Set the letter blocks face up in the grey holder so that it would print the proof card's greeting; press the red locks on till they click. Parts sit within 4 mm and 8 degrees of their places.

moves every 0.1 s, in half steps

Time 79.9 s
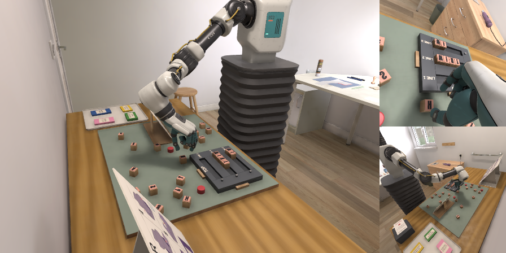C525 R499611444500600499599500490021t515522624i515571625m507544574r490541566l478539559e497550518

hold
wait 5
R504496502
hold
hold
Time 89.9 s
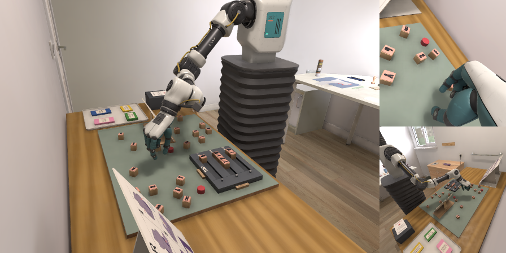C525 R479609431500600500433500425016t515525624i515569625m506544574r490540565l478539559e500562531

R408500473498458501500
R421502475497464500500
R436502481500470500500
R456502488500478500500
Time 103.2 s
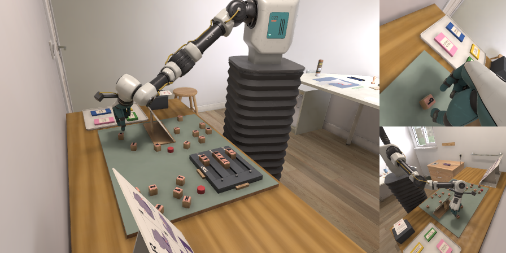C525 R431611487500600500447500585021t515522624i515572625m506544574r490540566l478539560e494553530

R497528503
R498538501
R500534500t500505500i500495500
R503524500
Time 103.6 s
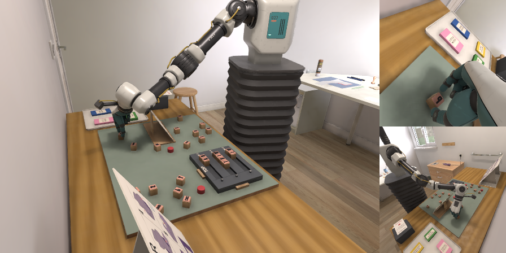C525 R430619487500600500446500584018t515524624i515569626m506544574r490540566l478539560e498554525

R503512503i500495500
R504504505t500504500i500494500
Rt500504500
Rt500504500i500494500
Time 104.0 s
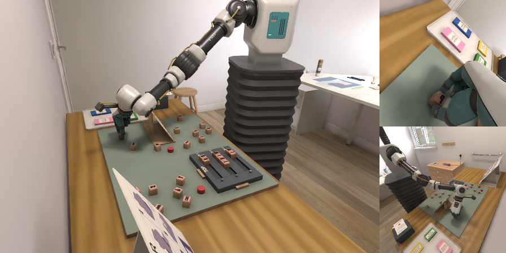C525 R430621487500600500446500584012t515528624i515565626m506544574r490540566l478539560e499554523

Rt500503499i500496499
Rt501508498i501491497m500500498r500501498l501501498
R504494502t501514496i502486495m500500497r500500497
R504486502m500500497l501501497
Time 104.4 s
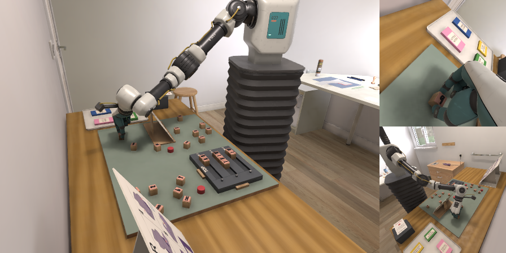C525 R430620487500600500446500584010t515528624i515562625m506544572r490540564l479539558e499554523

R504476502t501516496i502487496m500500497r500500497
R503462503t502515496m500500497r500500497l500500498
R506452500500498500500m500500497r500500497l500500498
R513450494500494500500i502486496m500500497r500500497l500500498
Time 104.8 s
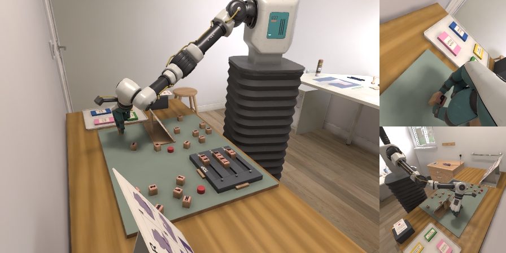C525 R430613486500600500446500584010t514529624i515562625m506544569r490540561l479540555e496554527

R524458482499488498500
R538468465499480498500m500500497r500501497l500501498
R549476450500472500500
R563484438500464500500t503515496m500500497r500501498l500501498
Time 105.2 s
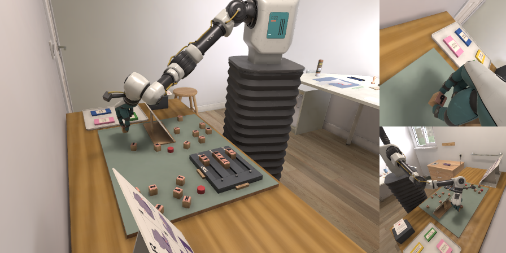C525 R438608478500600500433500574010t514529624i515562626m506544566r490541558l478541553e496555530

R568490432500460500500
R572492428500456500500m500501498r500501498l500501498
R572492428500456500500
R575492428498456501500
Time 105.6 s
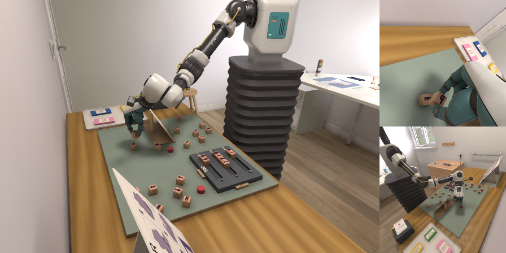C525 R452607463500600501414500551010t515529624i515562626m506545563r490542556l478542551e504561527

R575494431498456501500m500500499r500502499
R576496432500456500500
R576496432500454500500
R576498435499454498500
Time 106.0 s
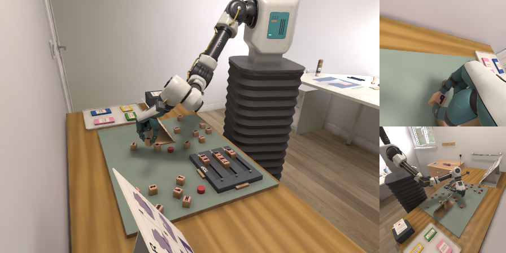C525 R468606449500600501402500521010t515529624i515562626m507545563r490543555l478542551e515566522

R577498437499452498500
R579498438498452501500
R580500440498452501500
R581502441500450500500
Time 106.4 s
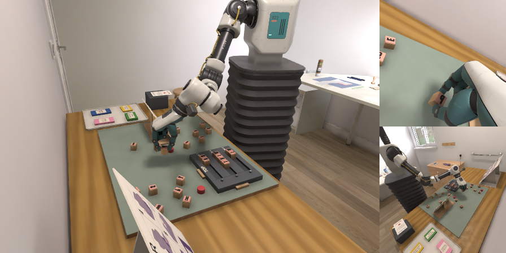C525 R484607436500600500401500487010t515529624i515562626m507545563r490543555l478542551e525569518

R581500441500450500500
R573502450499454498500
R566502460499460498500
R554500467497468500500
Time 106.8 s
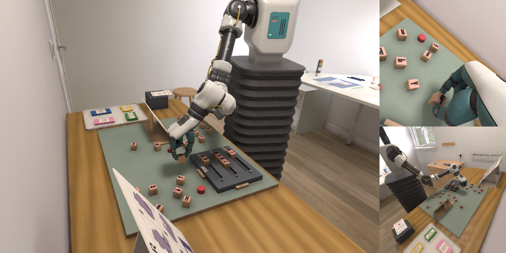C525 R498608426500600500410500457010t515529624i515562626m507545563r490543555l478542551e534571516

R543500474498474501500
R528500484500482500500
R518498490500490500500
hold
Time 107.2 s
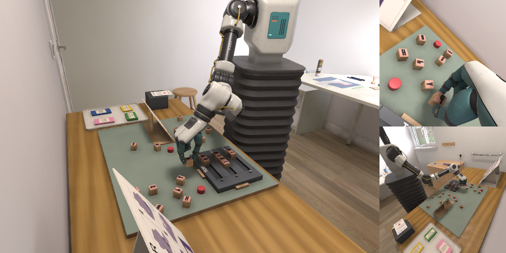C525 R503608422500600500415500447010t515529624i515562626m507545563r490543555l478542551e538571514

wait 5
R500496503
hold
hold
hold
B499503500
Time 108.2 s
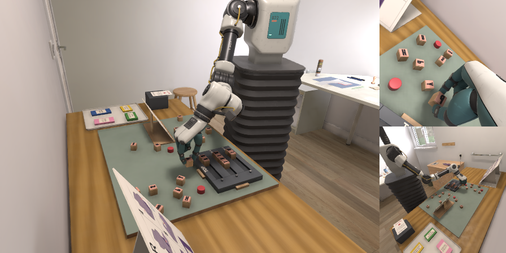C525 R503608422500600500415500447010t515529624i515562626m507545563r490543555l478542551e538571514

B495513500
B490526500
B486536500
B485538500
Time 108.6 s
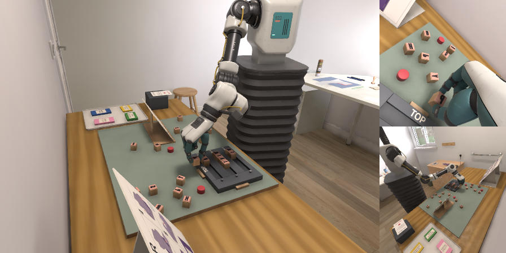C525 R509609425500600500415500447010t515529624i515562626m507545563r490543555l478542551e547572519

B487533500
B492521500
hold
hold
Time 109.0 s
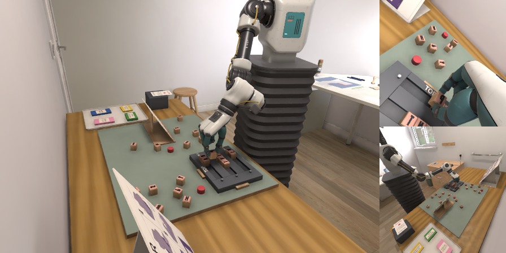C525 R523607432499600500415499447010t515529624i515562626m507545562r490543555l478542551e555571523

hold
hold
hold
hold
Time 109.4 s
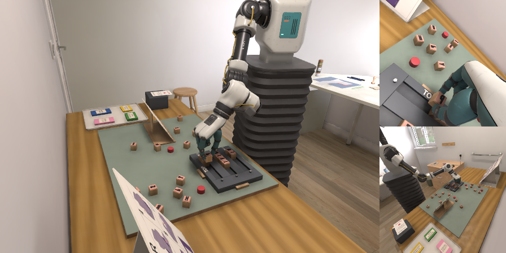C525 R519609430500600500415500447010t515529624i515562626m507545562r490543555l478542551e555571523

hold
hold
hold
hold
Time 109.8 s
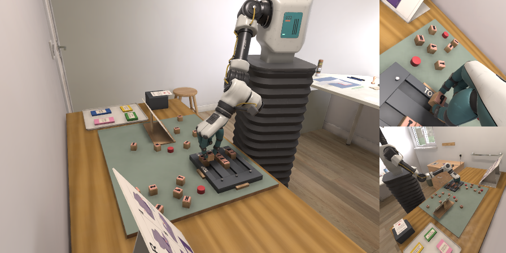C525 R521608431500600500415500447010t515529624i515562626m507545562r490543555l478542551e555571523

R500498500500492500500
R503502500500486500500
R503508500500488500500
R501512502500494500500
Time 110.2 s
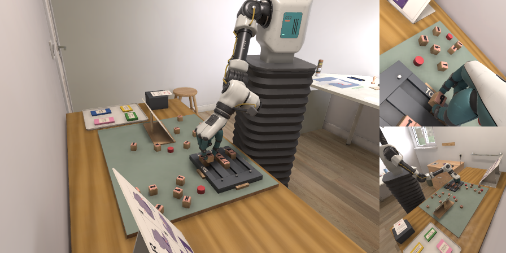C525 R521610430500600500419500441010t515529624i515562626m507545562r490543555l478542551e554572524

R501516502
R501518502
R501512502
hold
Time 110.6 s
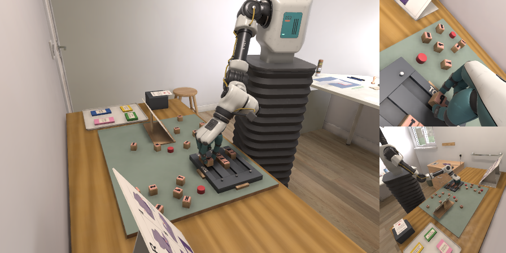C525 R520614430500600501419500441010t515529624i515562626m507545563r490543555l478542551e555572524

hold
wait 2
R503500503
R504504505
R504508505
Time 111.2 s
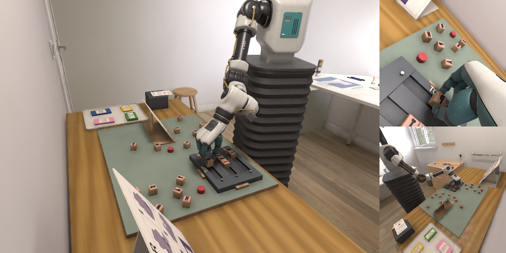C525 R520615431500600501419500441010t515529624i515562626m507545562r490543555l478542551e555572525

R501508504
R501508504
R500508506
R501504507
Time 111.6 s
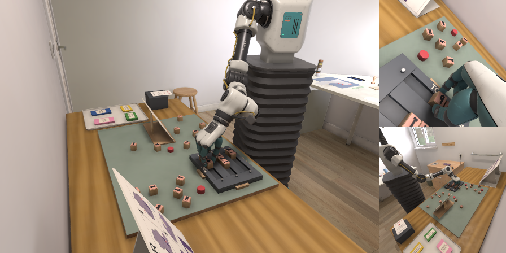C525 R520617431500600501419500441010t515529624i515562626m507545562r490543555l478542551e555572525

R500502506
R501498504
hold
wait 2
R501498502t501508498i501493498
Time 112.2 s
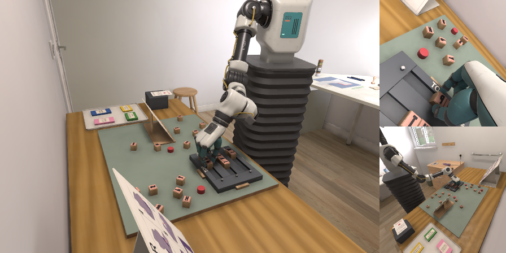C525 R520618432500600501419500441010t515529624i515562626m507545562r490543555l478542551e555573526

R501500502t499500500i500499500
R501500502t500498500i500502500
R501496502t500496500i500504500
R503488503t501496500i500504500
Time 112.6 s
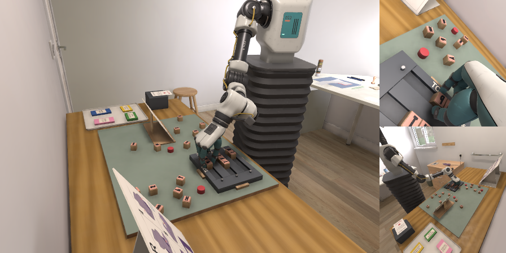C525 R520618432500600501419500441014t514526624i515565626m507545562r490543555l478542551e555573526

R503478503
R501468502t501500500i500503500m500499504r500498504l500499503
R500464503t500501500m500498507
R495468512500498500500m500499508r500498507l501498506
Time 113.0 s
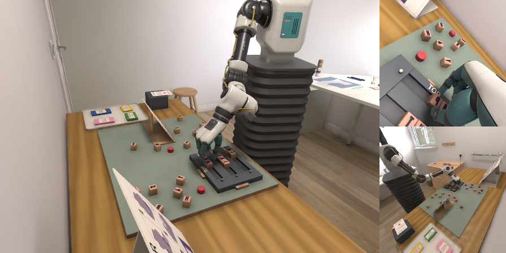C525 R520613432500600500419500441017t515524624i515569626m507544566r490542558l478541553e554572526

R489476528500492500500m500500506r500500504l501499503
R481482545500486500500m500500505r500500504
R473484560500482500500i500499500m500500502l500500502
R463486574500476500500m500500502r500500502
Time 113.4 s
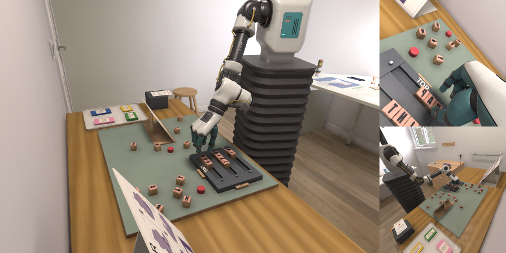C525 R516610440500600500425500434017t515525624i515569626m507543573r490541563l478540556e546575535

R460490582500474500500r500500502
R459494585500472500500l500500502
R461498583500472500500r500499501
R466500577499474498500r500499501
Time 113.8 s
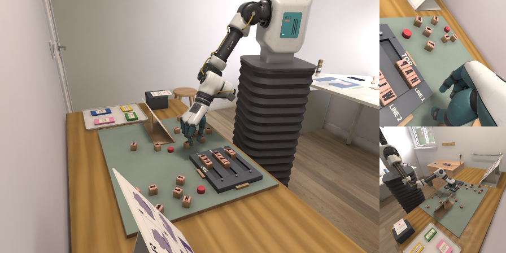C525 R507609456499600500439500421016t515525624i515569626m507543574r490541565l478540559e525571556

R469504569499478498500l501499501
R477504554500482500500
R483504541502486499500
R488502526502490499500
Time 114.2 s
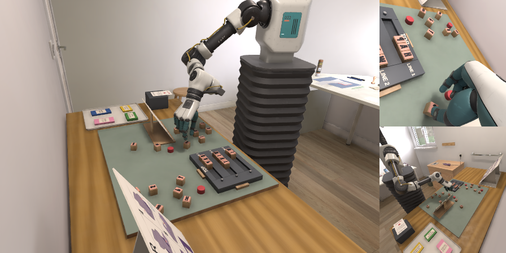C525 R503610467500600500449499414016t515525624i515569626m507543574r490540566l479539560e507555570

R493500516
R498498507500498500500
hold
hold
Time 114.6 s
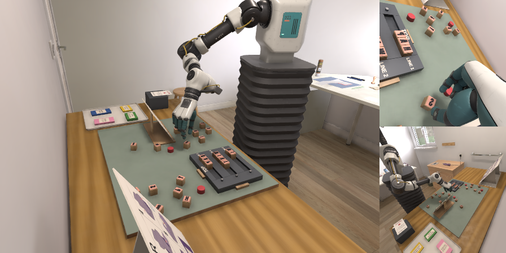C525 R501611470500600500452500412016t515525624i515569626m507543574r490540566l479539560e503550572

hold
hold
R502498499
R502500496
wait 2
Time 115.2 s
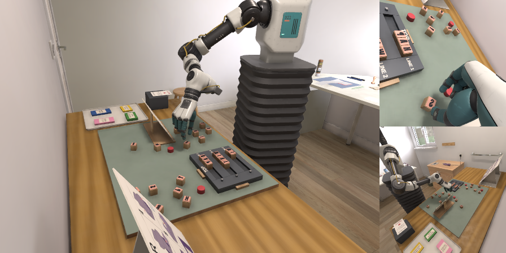C525 R501611470500600500452500412016t515525624i515569626m507543574r490540566l479539560e504551572

R503496500
hold
R503500500
R501514502
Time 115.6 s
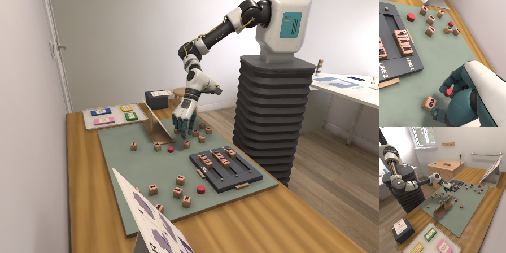C525 R501611470500600500452500412016t515525624i515569626m507543574r490540566l479539560e504551572

R501530502
R503538500
R503536500t500505500i500494500
R503526500
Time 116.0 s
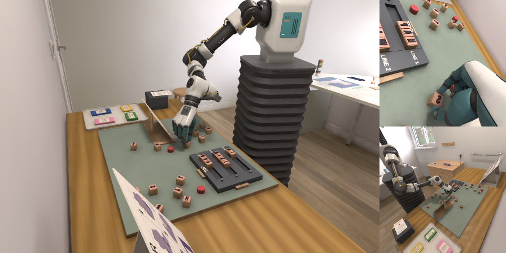C525 R501619470500600500452500412013t515527625i515566626m507543574r490540566l479539560e510558572

R503514500t500505500i500493500
Rt500505500i500495500
Rt501505499i501494498l500500499
R502500499t501510497i502488496m500500497r500500497l500500498
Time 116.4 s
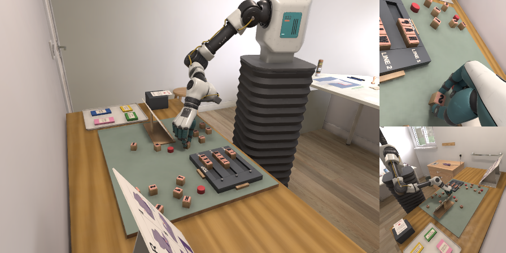C525 R501620470500600500452500412009t515529625i515563626m507543574r490540566l479539559e511560572

R502498499t501514495i502484494l501500497
R503490500i502485495m500500497r500500497
R503478500t501515495m500500497r500500497l501501497
R500464500t501515496m500500497
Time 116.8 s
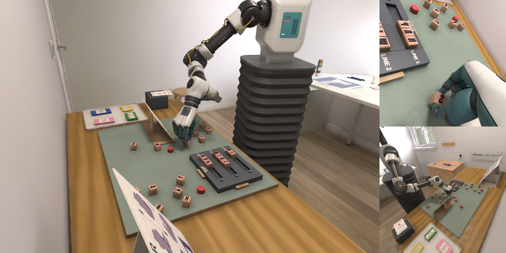C525 R501618470500600500452500412008t515530624i515562625m507544570r491540562l480539556e510559572

R502454499m500500497r500500497l500500498
R512452492500502500500m500500497r500500497l500500498
R527458485500508500500
R543466474500516500500m500500497r499501497l500501498
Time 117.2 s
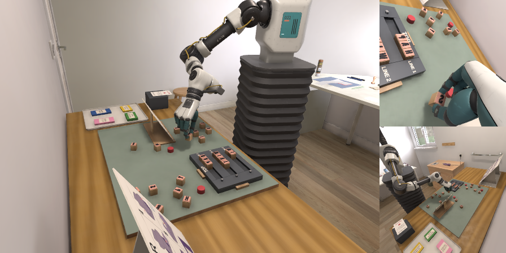C525 R504609468500600500449500414009t515530624i515562625m507544566r491540559l479540553e506554571

R557476465501522502500
R571484457501528502500m500500497l500501498
R582490451500532500500
R585494448500532500500m500501498r500501499l500501499
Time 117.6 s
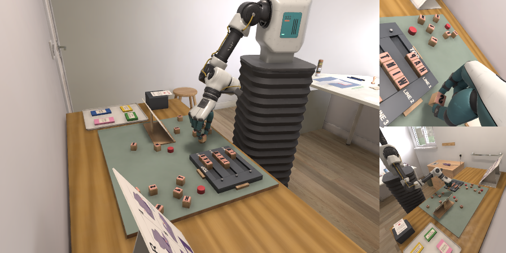C525 R518607460500600500433500426009t515530624i515562625m507544563r490541557l479541552e530574559

R582496448501532502500
R583500450501534502500
R582502451500534500500r500502499
R576504456500530500500
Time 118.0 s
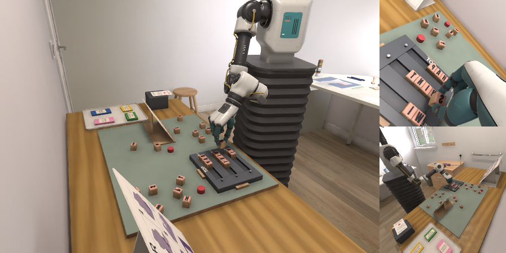C525 R533607450500600500419500442009t515530624i515562625m507545562r490542556l478541551e558581542

R565504463500524500500
R552504471498520501500
R540506476498516501500
R527512485500512500500
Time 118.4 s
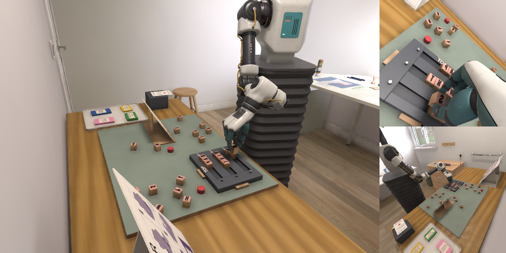C525 R545609443500600500410500456009t515530624i515562625m507545562r490543556l478541551e572579533

R516516491
R509520498500502500500
R504518502
R503512503
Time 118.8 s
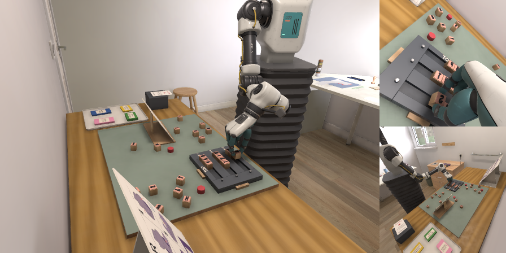C525 R546613442500600501410500457009t515530624i515562625m507545562r490543556l478541551e574578532

hold
R501498502
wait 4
R501494504
hold
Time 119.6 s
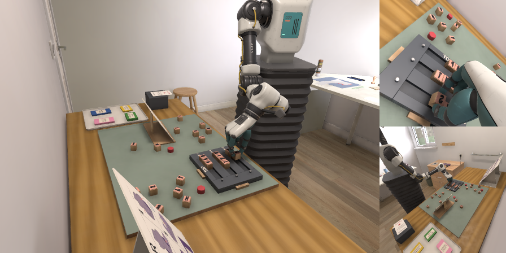C525 R546614442500600500410500457009t515530624i515562625m507545562r490543556l478541551e574578532

hold
hold
R500500503500504500500
R501504504501508502500
R501508504
